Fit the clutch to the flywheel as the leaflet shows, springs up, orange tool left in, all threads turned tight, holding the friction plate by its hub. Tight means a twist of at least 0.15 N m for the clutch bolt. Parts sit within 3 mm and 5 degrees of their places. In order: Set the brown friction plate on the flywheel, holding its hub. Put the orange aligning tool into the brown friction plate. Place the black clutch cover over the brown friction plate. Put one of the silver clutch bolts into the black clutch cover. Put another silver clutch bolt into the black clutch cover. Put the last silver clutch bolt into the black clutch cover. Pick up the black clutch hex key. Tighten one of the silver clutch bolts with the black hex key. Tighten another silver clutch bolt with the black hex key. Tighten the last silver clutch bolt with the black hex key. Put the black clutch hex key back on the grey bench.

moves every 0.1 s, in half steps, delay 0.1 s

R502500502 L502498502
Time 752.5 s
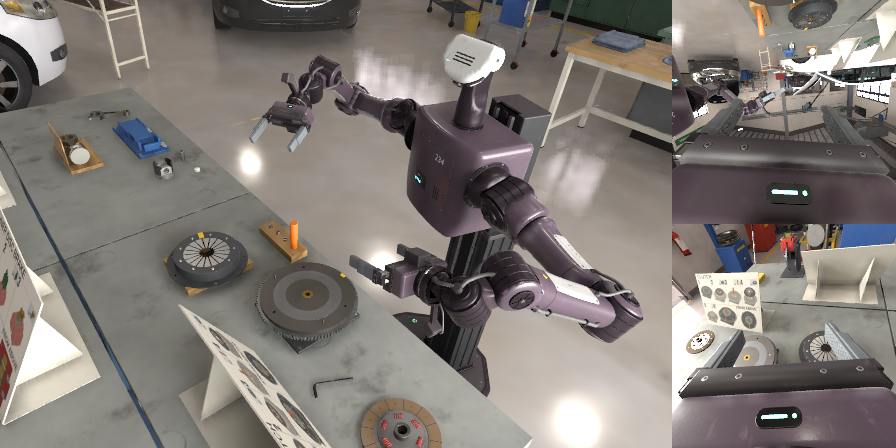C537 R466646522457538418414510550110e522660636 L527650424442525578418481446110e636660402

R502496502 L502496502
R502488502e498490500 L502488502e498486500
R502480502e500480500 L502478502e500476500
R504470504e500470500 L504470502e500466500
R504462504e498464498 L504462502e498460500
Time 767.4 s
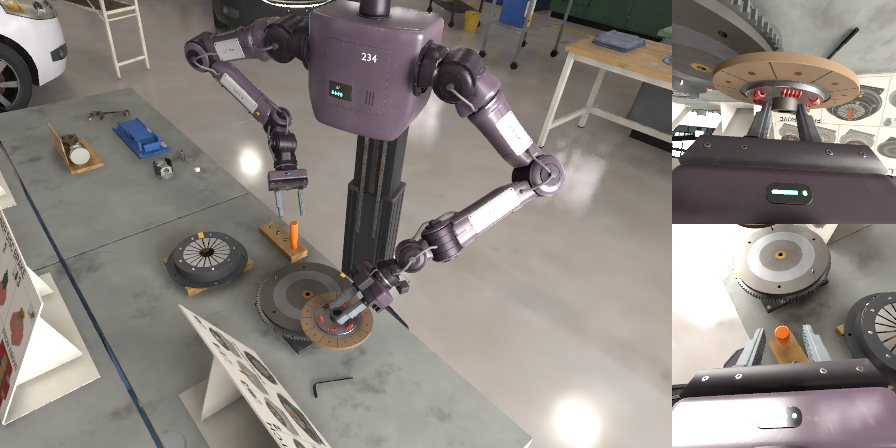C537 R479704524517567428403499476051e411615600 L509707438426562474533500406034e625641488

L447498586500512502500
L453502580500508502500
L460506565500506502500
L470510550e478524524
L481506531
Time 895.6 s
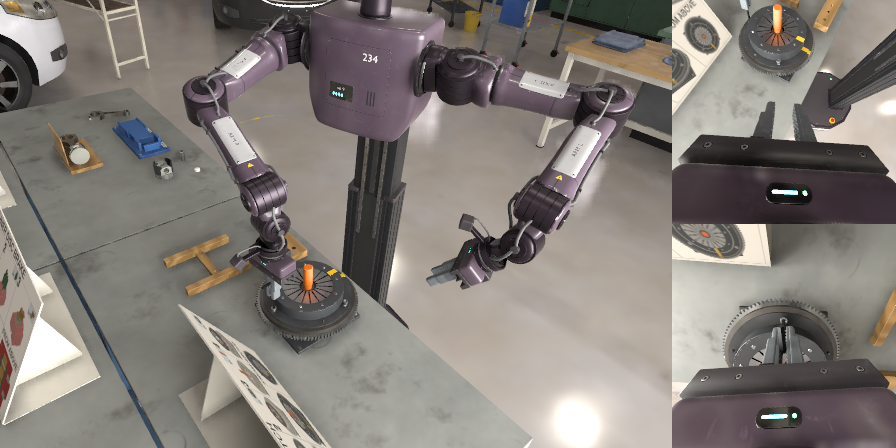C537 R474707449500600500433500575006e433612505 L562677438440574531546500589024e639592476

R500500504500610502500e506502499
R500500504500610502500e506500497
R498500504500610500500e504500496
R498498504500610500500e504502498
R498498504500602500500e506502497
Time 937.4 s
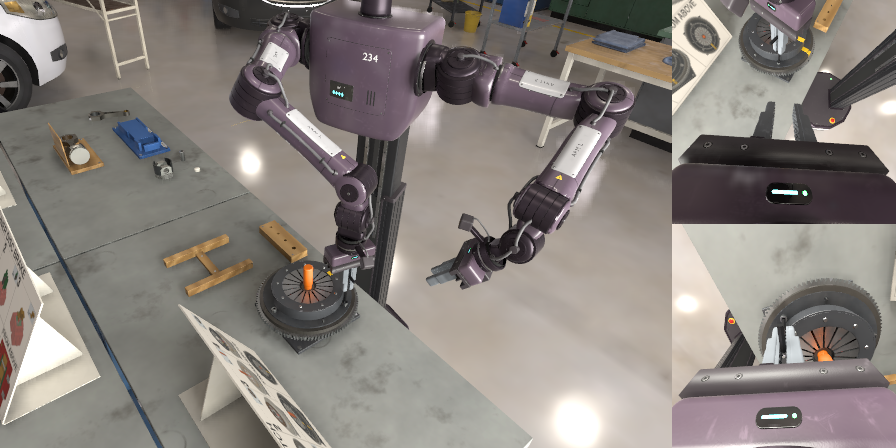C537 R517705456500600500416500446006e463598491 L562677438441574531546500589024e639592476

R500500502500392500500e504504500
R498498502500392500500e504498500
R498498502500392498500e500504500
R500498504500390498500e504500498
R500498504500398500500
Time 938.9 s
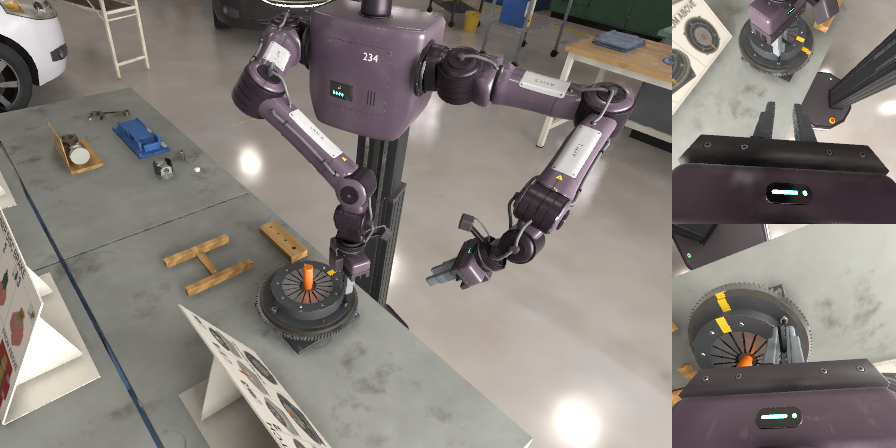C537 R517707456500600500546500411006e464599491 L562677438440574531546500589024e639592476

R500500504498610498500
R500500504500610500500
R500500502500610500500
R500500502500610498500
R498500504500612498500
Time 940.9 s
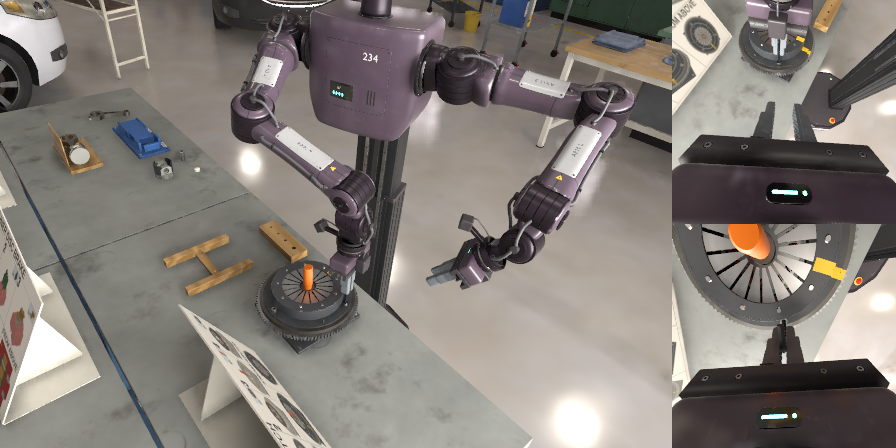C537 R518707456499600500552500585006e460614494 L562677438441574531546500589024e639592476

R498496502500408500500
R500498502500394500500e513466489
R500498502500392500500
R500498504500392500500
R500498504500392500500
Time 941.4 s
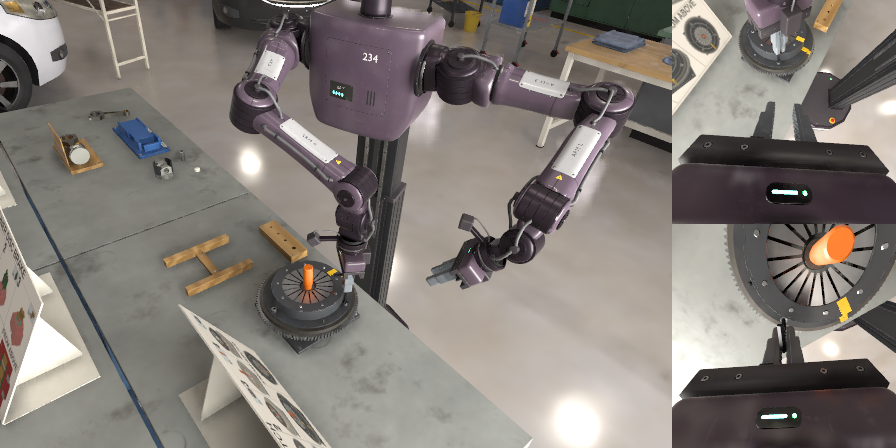C537 R517706456499600500475500597006e461606492 L562677438441574531546500589024e639592476

R498498502500392500500
R498498504500392500500
R498498504500392500500e506486499
R500498502500392498500e504500498
R498498502500392500500e502500500
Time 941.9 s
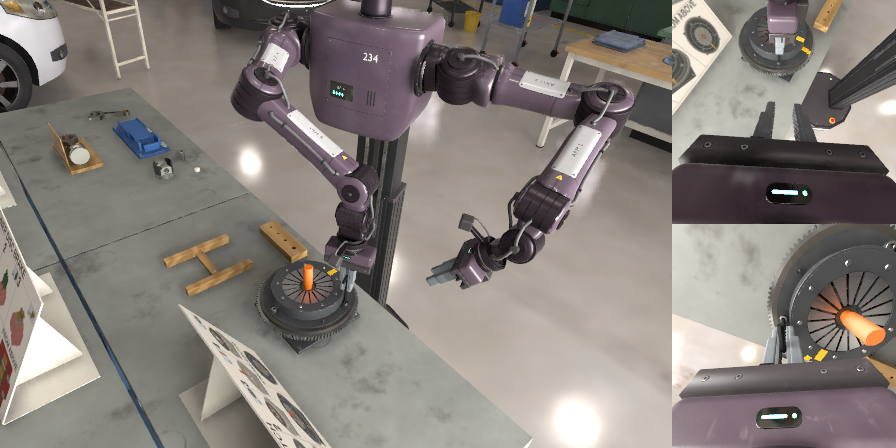C537 R517706456499600500404499526006e464599491 L562677438440574531546500589024e639592476

R498498502500392500500e504496500
R498498504500392500500e504502498
R500498504500392500500e502506500
R500498504500392500500e500500502
R498498502500392500500e506500499
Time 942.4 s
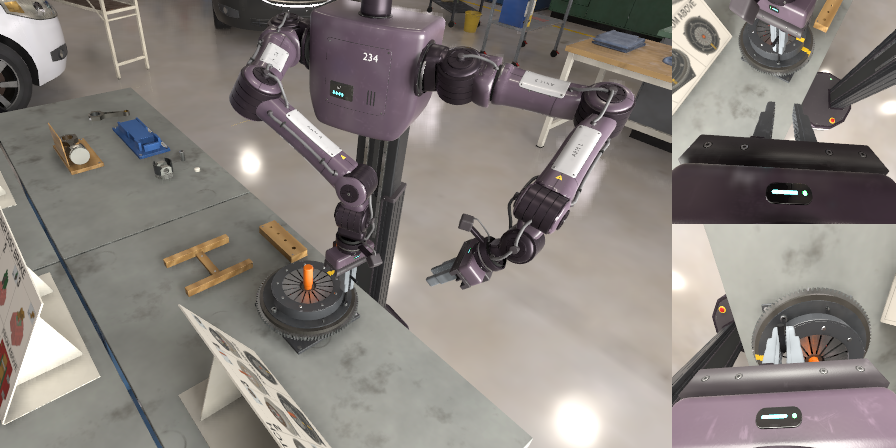C537 R517706456500600500429499430006e463599491 L562677438441574531546500589024e639592476

R498498502500392500500e506500499
R500500504500392500500e508496499
R500498504500392500500e506502499
R500498504500398500500
R500500502500438500500
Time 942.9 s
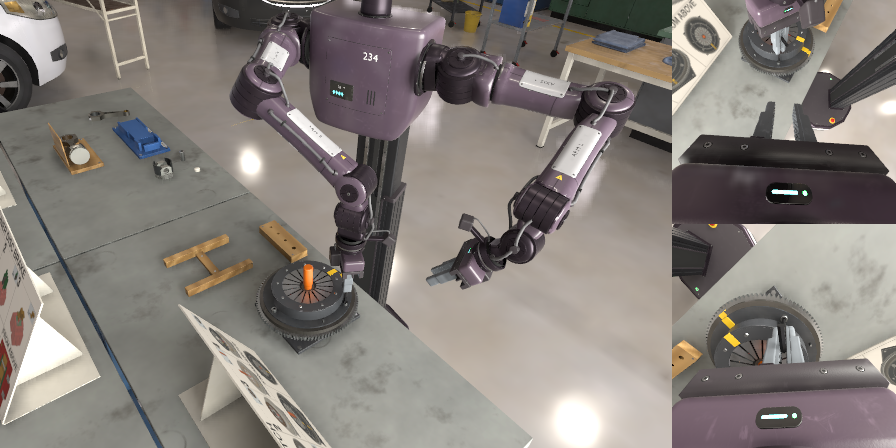C537 R517706456500600500525500403006e463598491 L562677438441574531546500589024e639592476

R500502502500480500500
R500506504
R498506504
R498504502
hold
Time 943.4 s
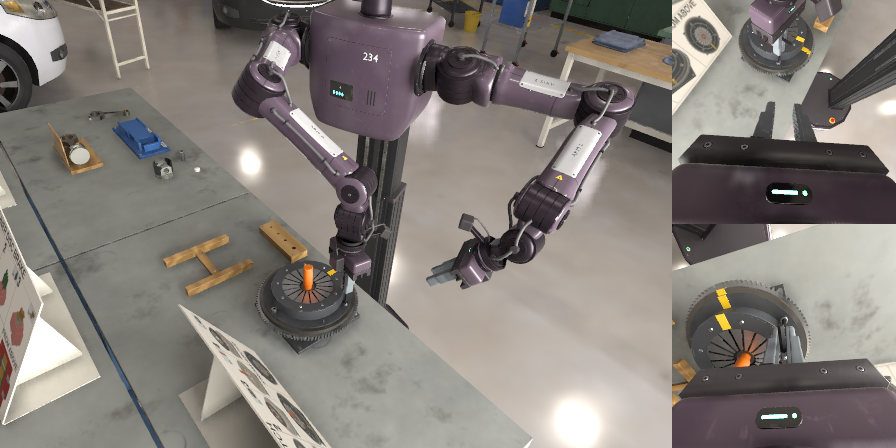C537 R517707456500600500550500414006e465597490 L562677438441574531546500589024e639592476

hold
hold
R500498504500546500500
R500498504500594500500
R500498504500610498500
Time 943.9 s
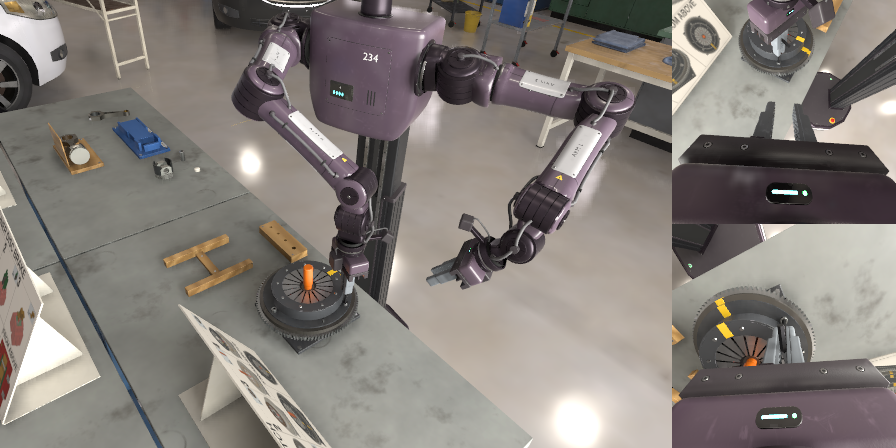C537 R517707456500600500527500404006e464598491 L562677438440574531546500589024e639592476

R498498504498610498500
R500498504498610498500
R500498504500610500500
R500500502500610500500
R500500502500612500500
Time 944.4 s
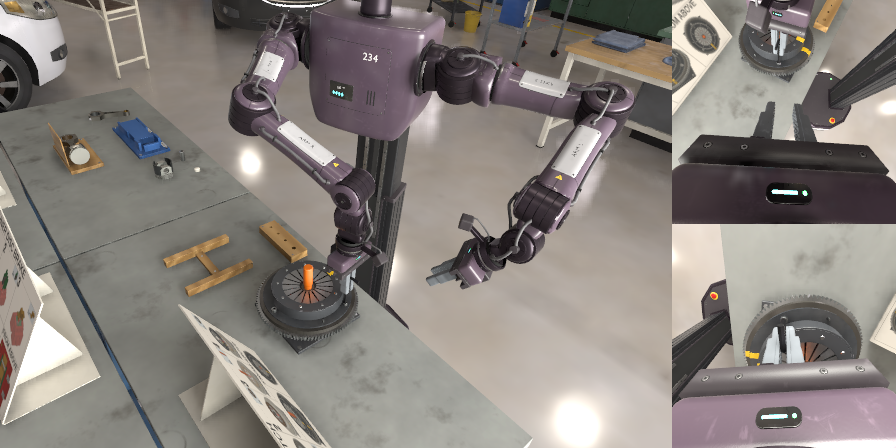C537 R517707456500600499437499422006e460608493 L562677438441574531546500589024e639592476

R500500504500612500500
R498500504498610500500e504518504
R498500504498610500500e502506502
R498500504500610500500e506504501
R500500502500610500500e508498499
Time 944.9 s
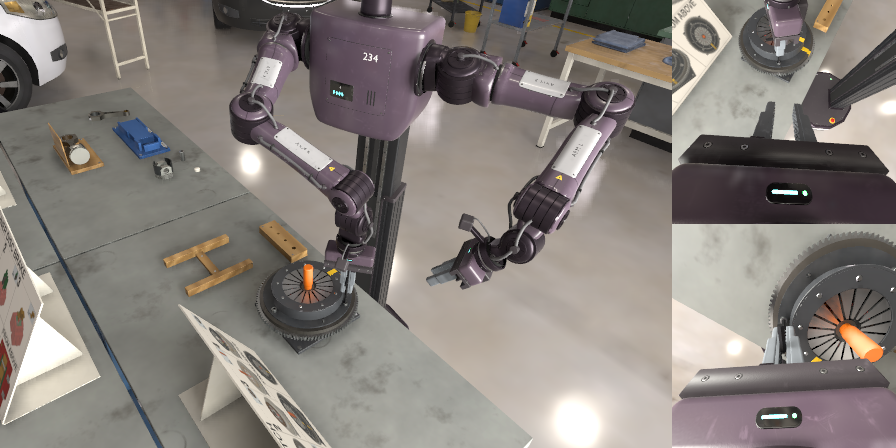C537 R517707456499600499404500529006e459615495 L562677438441574531546500589024e639592476

R500500504500610500500e508494497
R500500504500612500500e508500499
R500500504500610500500e508500499
R498500504500610500500e506498499
R498498504500610500500e508502499
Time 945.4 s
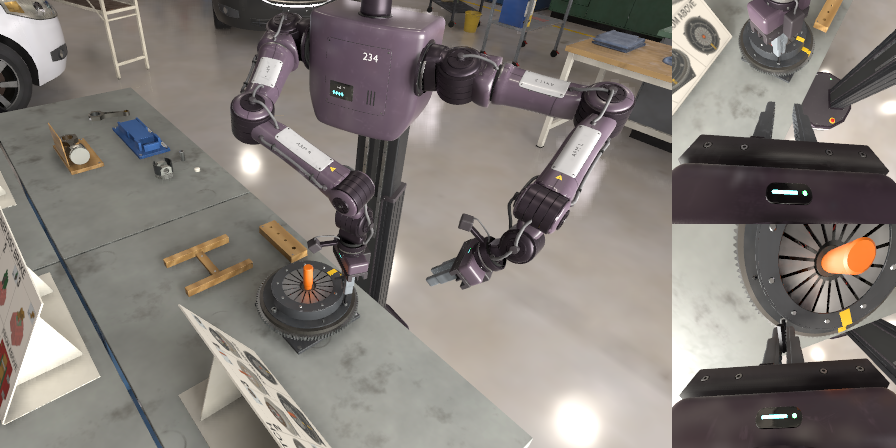C537 R518707456499600500479500598006e460614495 L562677438441574531546500589024e639592476

R498498504500610500500e506500499
R500498504500602500500
R500492504500554500500
R500486504500498500500
R500488504502444500500
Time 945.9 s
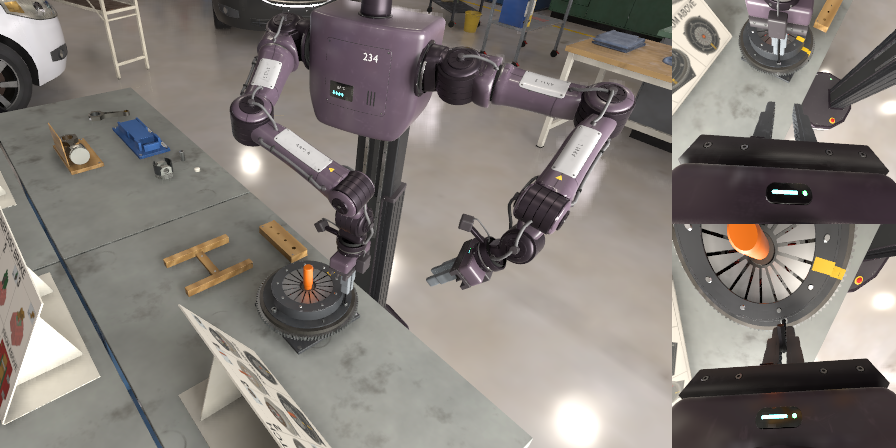C537 R518707456499600500553500585006e460616495 L562677438441574531546500589024e639592476

R500496502500408500500
R498498502500394500500
R498498502500392500500
R500498502500392500500
R500498504500392500500
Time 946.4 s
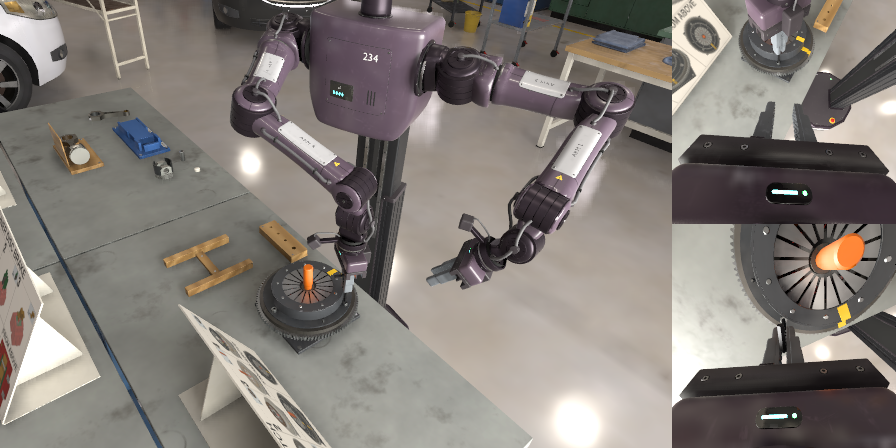C537 R517706456499600500465499594006e461609493 L562677438440574531546500589024e639592476

R500498504500392498500
R498498504500392498500e513462491
R498498502500392500500
R500496502500392500500e512474497
R500498504500392500500e508488499
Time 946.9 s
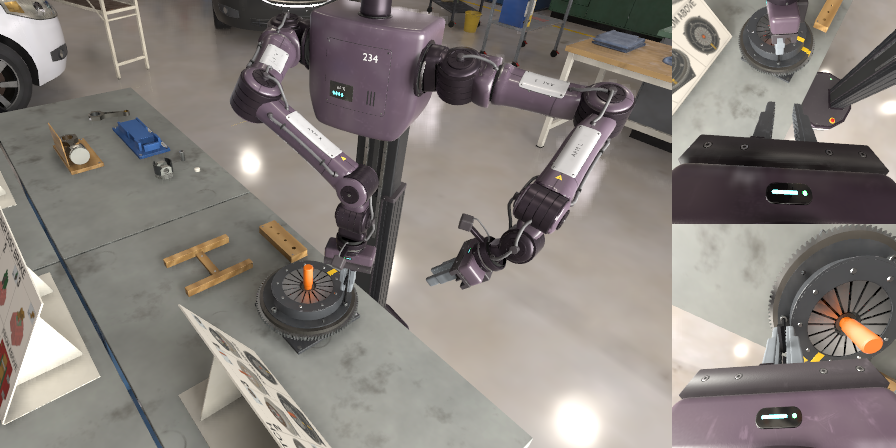C537 R517706456499600500401499517006e463600491 L562677438441574531546500589024e639592476

R498498504500392500500e506496499
R498498504500392500500e502500500
R498498502500392498500e496506502
R500498502500390498500e500506500
R500500504500392500500e504504500
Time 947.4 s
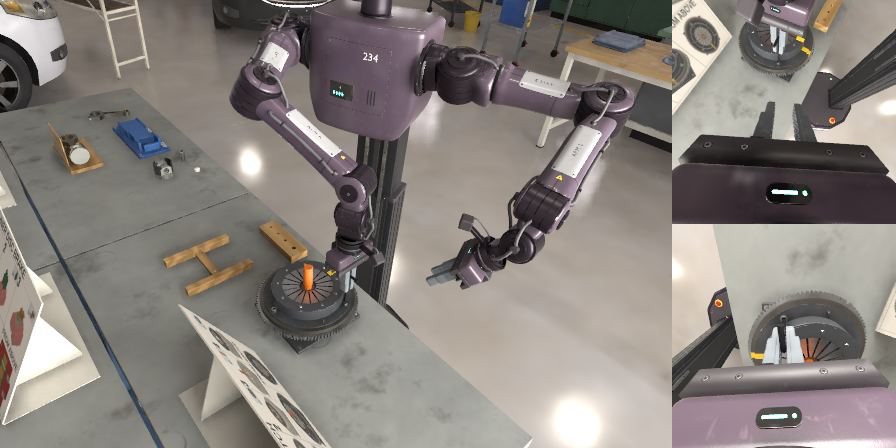C537 R517706456500600500429500430006e463598491 L562677438441574531546500589024e639592476

R500498504500392500500e506504499
R500498502500392500500e508498499
R498498502500392500500e508496499
R498498502500398500500
R498500502500438500500
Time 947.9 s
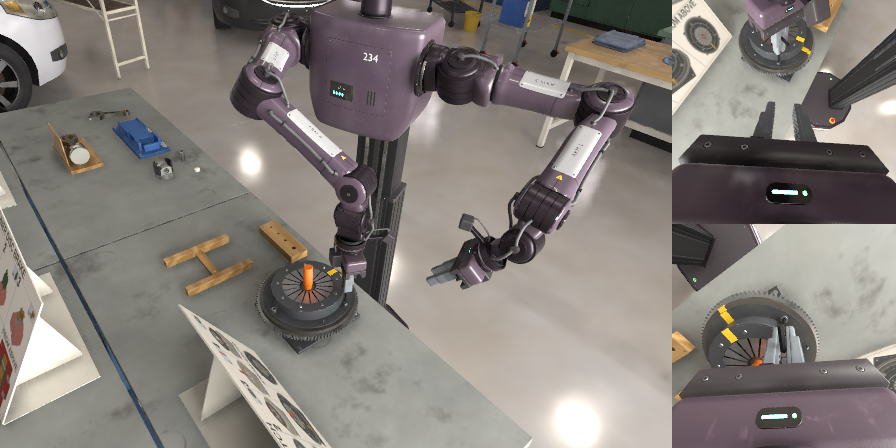C537 R517706456500600500534500406006e464598491 L562677438440574531546500589024e639592476

R500502504500480500500
R500506504
R498508504
hold
hold
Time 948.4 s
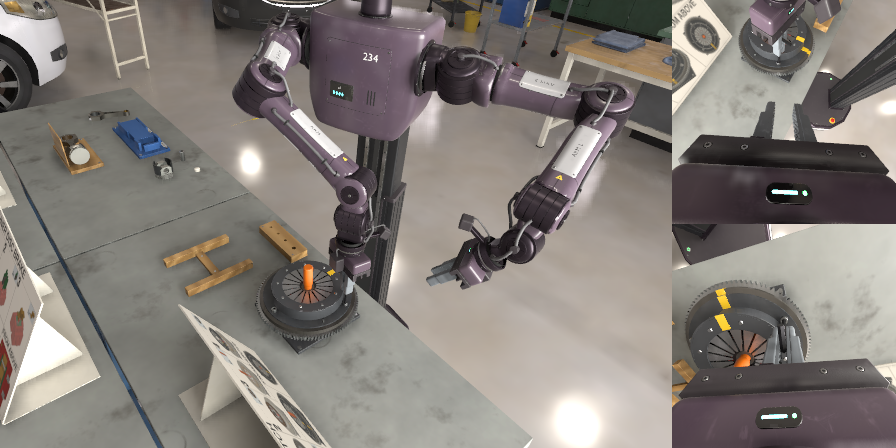C537 R517707456500600500551500414006e465596490 L562677438441574531546500589024e639592476

hold
R500498504500546500500
R500498504500594500500
R500500504500610500500
R500500504500610498500
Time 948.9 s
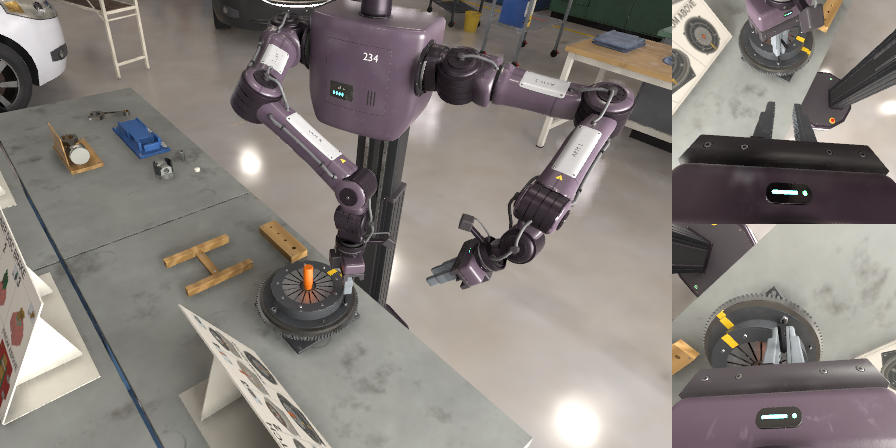C537 R517707456500600500507500400006e464600491 L562677438441574531546500589024e639592476

R498500504498610498500
R500500504500610500500
R500500502500612500500
R500500504500612500500
R498500504500610500500
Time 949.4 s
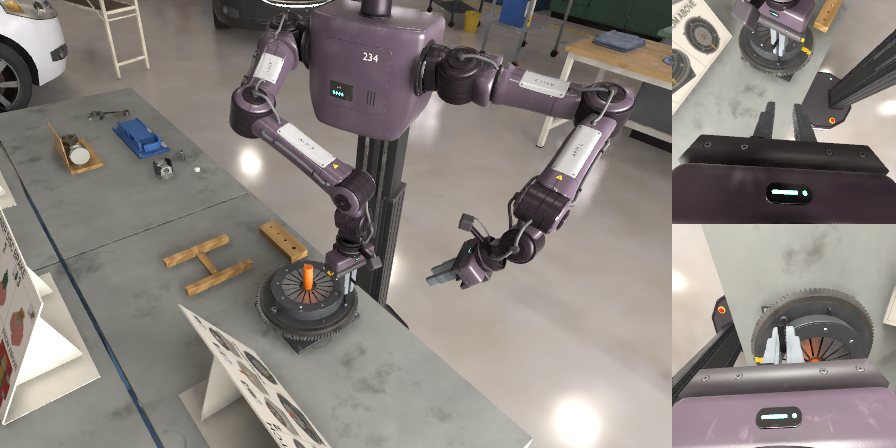C537 R517708456499600499415499447006e460610493 L562677438441574531546500589024e639592476

R498500504500610500500e501520506
R498500504498610500500e502512504
R500500504498610500500e506504501
R500500504500610500500e510496497
R500500502502610500500e512496497
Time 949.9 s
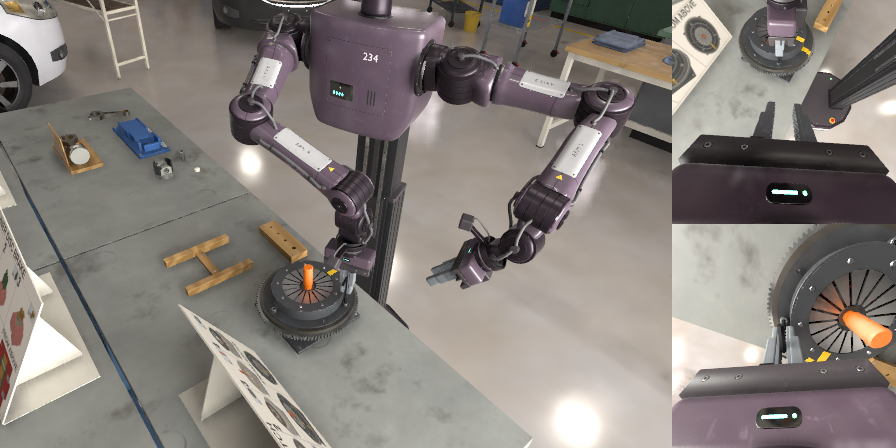C537 R517708456499600499412500548006e459615495 L562677438441574531546500589024e639592476

R500498502500612500500e508500499
R500498504500612500500e508500499
R498498504500610500500e508502499
R498498504500610500500e506500499
R498498504500610500500e508496497
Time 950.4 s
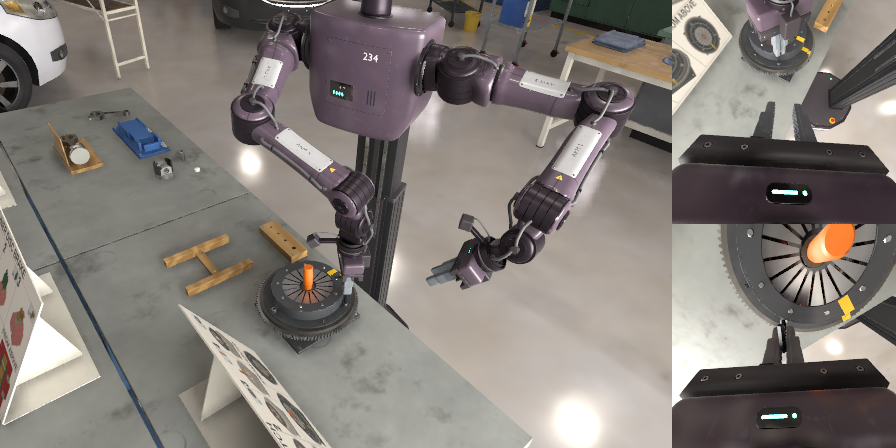C537 R518708456499600500500500600006e460615495 L562677438441574531546500589024e639592476

R498498504500602500500e506500499
R500492504500554500500
R500486504500498500500
R500488504500444500500
R500496504500408500500
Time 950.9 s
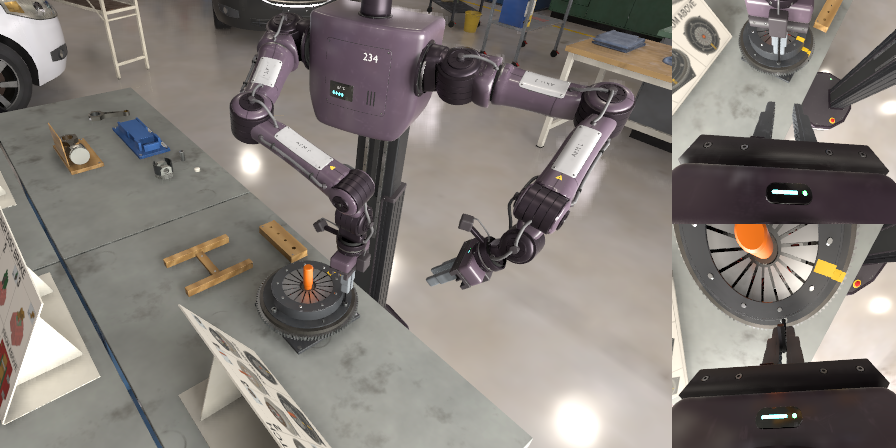C537 R517706456499600500544500590006e460614495 L562677438441574531546500589024e639592476

R500498502500394500500
R498498502500392500500
R498498502500392500500
R500498504500392500500
R500498504500392500500
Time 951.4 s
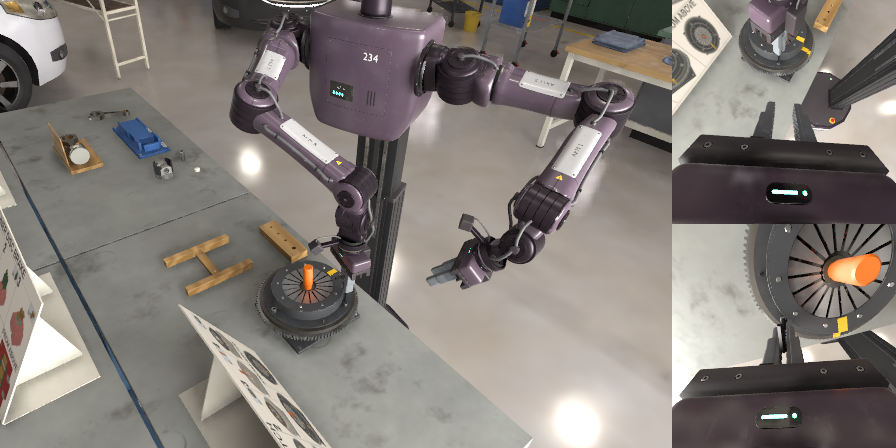C537 R517706456499600500446499584006e461607492 L562677438441574531546500589024e639592476

R498498504500392500500
R498498502500392500500
R498498502500392498500e508480497
R500498504500392498500e500498500
R498498504500392500500e502502500
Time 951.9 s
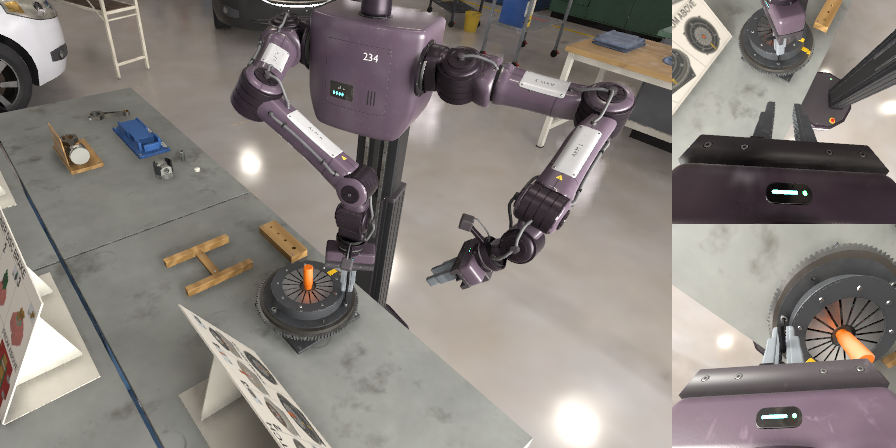C537 R517706456500600500400500496006e464599491 L562677438440574531546500589024e639592476

R498498504500392500500e506500499
R498498502500392500500e506500499
R500498502500392500500e504502500
R500498502500392500500e504502500
R498498502500390500500e506500499
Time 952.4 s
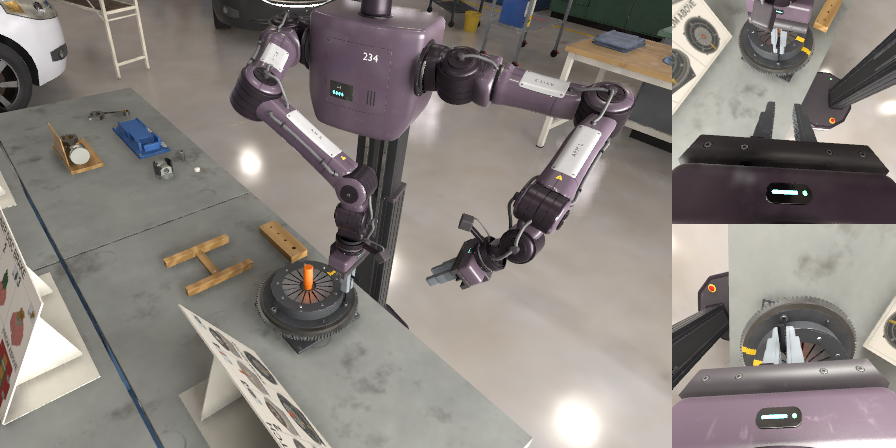C537 R517706456500600500453500411006e463599491 L562677438440574531546500589024e639592476

R498500504500390498500e504500498
R500498504500392498500e504498498
R500498504500400500500
R500500502500438500500
R500502502
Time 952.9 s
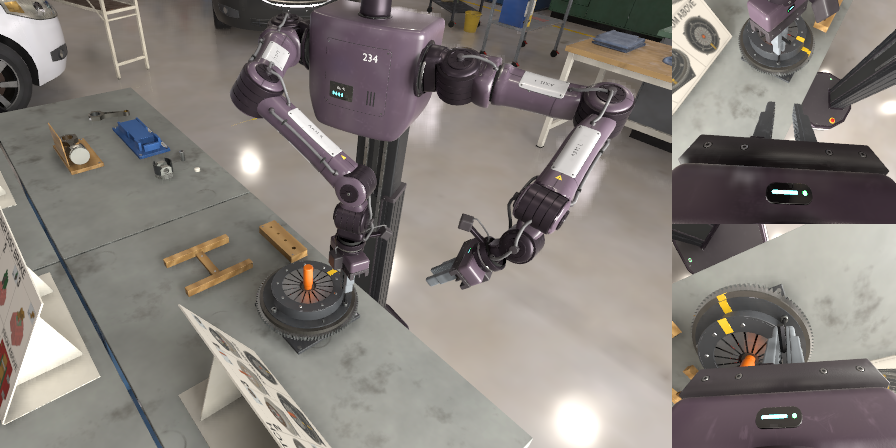C537 R517706456500600500547500412006e464597490 L562677438441574531546500589024e639592476

R498506504500498500500
R498508504
hold
hold
hold
